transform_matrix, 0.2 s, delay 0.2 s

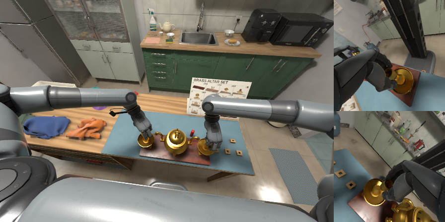R 377 -195 207, -1 2 -100, -97 -22 0, 41, tips 16 18 123, 26 75 124, 6 76 125, -13 40 66. L 385 169 205, -1 1 -100, 62 78 0, 42, tips 17 -18 123, 26 -76 125, 6 -76 124, -13 -40 67. Base. Camera 125 9 772, 60 7 -80, 11 -99 0
right matrix: 0.223 -0.975 -0.007 0.377 -0.975 -0.224 0.017 -0.195 -0.018 0.003 -1.000 0.207; gripper: 0.041; thumb: 0.016 0.018 0.123; index: 0.026 0.075 0.124; middle: 0.006 0.076 0.125; ring: -0.013 0.040 0.066
left matrix: -0.783 0.622 -0.010 0.385 0.622 0.783 0.008 0.169 0.012 0.000 -1.000 0.205; gripper: 0.042; thumb: 0.017 -0.018 0.123; index: 0.026 -0.076 0.125; middle: 0.006 -0.076 0.124; ring: -0.013 -0.040 0.067
base: 0.000 0.000 0.000

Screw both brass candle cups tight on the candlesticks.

right matrix: 0.805 -0.593 -0.002 0.377 -0.593 -0.805 0.005 -0.196 -0.005 -0.003 -1.000 0.207; gripper: 0.042; middle: 0.006 0.077 0.125
left matrix: -0.997 -0.071 -0.007 0.384 -0.071 0.997 0.001 0.168 0.007 0.001 -1.000 0.205
